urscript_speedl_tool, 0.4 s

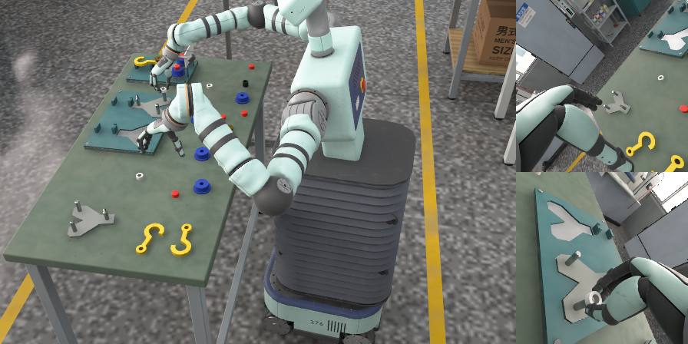R -364 1148 1756, 0 100 0, -87 0 -49, 15, tips 13 23 104, 18 52 105, 4 49 105. L -261 934 1145, 0 100 0, 96 0 -26, 81, tips 13 10 103, 18 -89 104, 3 -89 105. Base. Camera 2022, -1 66 75, 100 2 0

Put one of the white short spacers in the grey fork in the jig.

speedl(in_tool([-0.002, 0.000, 0.078, 0.00, 0.00, 0.00]), a=5) # right
rq_move(255) # right
set_thumb([0.000, 0.000, 0.000]) # right
set_index([0.000, 0.000, 0.000]) # right
set_middle([0.000, 0.000, 0.000]) # right
speedl(in_tool([0.000, 0.000, 0.000, 0.00, 0.00, 0.00]), a=5) # left
rq_move(0) # left
set_thumb([0.000, 0.000, 0.000]) # left
set_index([0.000, 0.000, 0.000]) # left
set_middle([0.000, 0.000, 0.000]) # left
set_base([0.000, 0.000, 0.000])
